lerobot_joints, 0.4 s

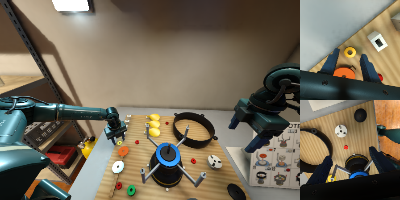R joints 95 45 -79 107 -82 103 139, 431 -181 292, 0 0 -100, -97 -26 0, 82. L joints 82 67 -110 105 -101 64 96, 404 347 41, 0 0 -100, 82 -57 0, 46. Torso joints 433. Base. Camera 113 32 582, 79 30 -54, 35 -94 0
{"right_j1.pos": 94.7, "right_j2.pos": 44.7, "right_j3.pos": -79.0, "right_j4.pos": 107.1, "right_j5.pos": -82.5, "right_j6.pos": 102.7, "right_j7.pos": 138.7, "right_grip.pos": 74, "left_j1.pos": 82.1, "left_j2.pos": 67.0, "left_j3.pos": -110.2, "left_j4.pos": 104.5, "left_j5.pos": -100.7, "left_j6.pos": 64.1, "left_j7.pos": 95.6, "left_grip.pos": 42, "t1.pos": 433.4, "forward.pos": 0.0, "left.pos": 0.0, "turn_left.pos": 0.0}

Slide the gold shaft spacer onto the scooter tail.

{"right_j1.pos": 94.7, "right_j2.pos": 44.7, "right_j3.pos": -79.0, "right_j4.pos": 107.1, "right_j5.pos": -82.5, "right_j6.pos": 102.7, "right_j7.pos": 138.7, "right_grip.pos": 74, "left_j1.pos": 81.1, "left_j2.pos": 66.4, "left_j3.pos": -110.4, "left_j4.pos": 103.7, "left_j5.pos": -101.2, "left_j6.pos": 63.1, "left_j7.pos": 95.6, "left_grip.pos": 36, "t1.pos": 433.4, "forward.pos": 0.2, "left.pos": 0.1, "turn_left.pos": 0.0}
